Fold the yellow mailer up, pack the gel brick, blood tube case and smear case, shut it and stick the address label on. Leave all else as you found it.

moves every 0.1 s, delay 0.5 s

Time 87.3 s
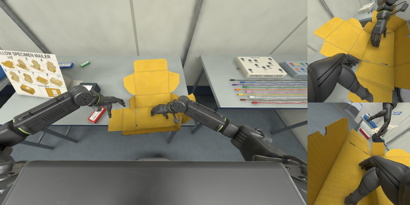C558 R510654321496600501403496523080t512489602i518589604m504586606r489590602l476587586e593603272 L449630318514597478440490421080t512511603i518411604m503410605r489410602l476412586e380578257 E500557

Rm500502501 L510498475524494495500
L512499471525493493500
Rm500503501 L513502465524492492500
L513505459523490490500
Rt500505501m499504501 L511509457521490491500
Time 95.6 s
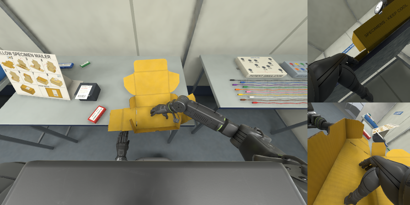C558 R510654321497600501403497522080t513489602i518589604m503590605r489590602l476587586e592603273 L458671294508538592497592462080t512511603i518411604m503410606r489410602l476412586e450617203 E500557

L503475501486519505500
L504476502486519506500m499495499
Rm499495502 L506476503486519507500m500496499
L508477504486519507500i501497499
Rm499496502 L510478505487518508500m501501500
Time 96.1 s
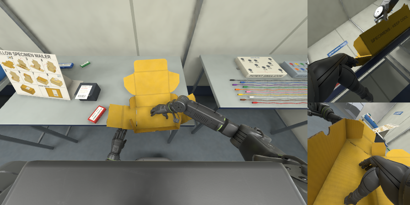C557 R510654321497600501403497522080t513489602i518589604m504588605r489590602l476587586e592603273 L457662294522554581486584448080t512511603i518411604m504413606r489410602l476412586e432609193 E500557

L511480506487518509500i501494498
Rm499497501 L513482507488519509500
L514485507489519510500i502492497
Rm499498501 L515488508489520510500m500501500
L517492508490519511500i502493497
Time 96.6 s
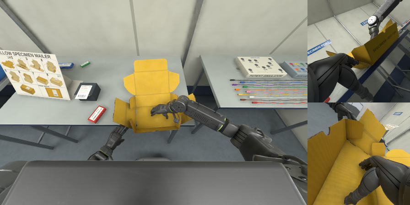C557 R510654321496600501403496522080t513489602i518589604m503587606r489590602l476587586e592603273 L459653293536571561465571439080t512511603i517415605m503408605r489410602l476412586e408600197 E500557

Rm499499501 L516495507490518511500i503493497
L511498505493513509500
Rm499500501 Li504491497
Li505491496
Rm499501501 Li505491496
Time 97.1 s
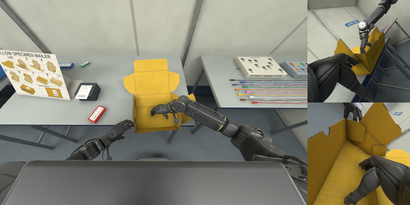C557 R510654321496600501403496522080t513489602i518589604m503587606r489590602l476587586e593603272 L465647295539584538441555441080t512511603i517413605m504410605r489410602l476412586e387591217 E500557

L503500500
Rm499502501 Li505492497
hold
Rt503504500m499503500 Li505492497
hold
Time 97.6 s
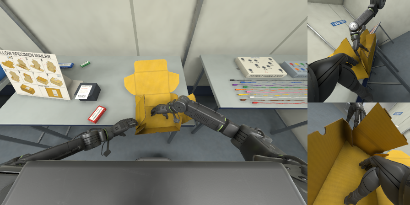C558 R510654321496600501403496522080t513489602i518589604m504587605r489590602l476587586e593603272 L468646296535591524427542447080t512511603i516412605m504410605r489410602l476412586e380584237 E500557

Rm499503500
Rt504505501m499503500 Li504495498
Rm499503501 Li503495498
Rm499504501 Li503496498
hold
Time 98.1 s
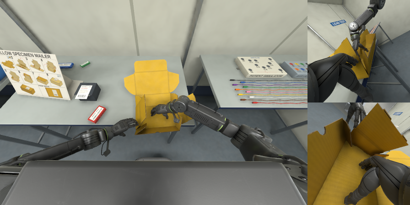C557 R510654321496600501403496522080t513489602i518589604m503588606r489590602l476587586e593603272 L468646296535591524427542447080t512511603i518410604m504410605r489410602l476412586e380583237 E500557

Li502497499
hold
Rm499504500 Li502498499
Li502498499
Rm499505499 Li501499499
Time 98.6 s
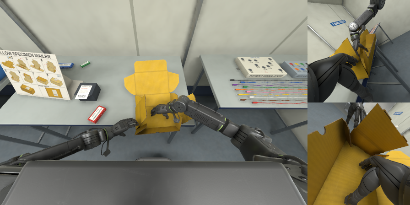C557 R510654321496600501403496522080t513490602i518589604m504588605r489590602l476587586e593603272 L468646296535591524427542447080t512511603i519409603m504410605r489410602l476412586e380583238 E500557

Li501499500
Li501500500
L500501500t500498500i500506502m500503500r500502500l500501501
L486500496500498500500t500493501i499515502m500509500r500508500l500505503
Rm499501501 L471499489500495500500t500487501i499518502m500513500r500512500l500509504
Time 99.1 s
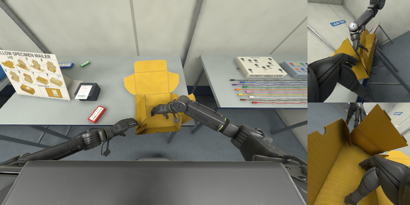C557 R510654321496600501403496522080t513490602i518589604m504589606r489590602l476587586e593603272 L468645296535591524427542447080t512511603i519409603m504410605r489410602l476412586e380583238 E500557

R501502501500499501500m499500501 L474492472497491504500t500485501i500514501m500513501r500512500l501509504
R502496503500497501500 L488484458494488507500t500487500i500511500m500513500r500512500l501508503
R503488506500496501500t503504501m499499501 L499484461494489508500t500488500i500504500m500512500r500512500l500509502
R504479506500498501500m500498500 L502488475t500495500i500504500m500505500r500505500l500509501
R506468504500504501500t498499501m501498500 Lt500495500i500503500m500504500r500505500
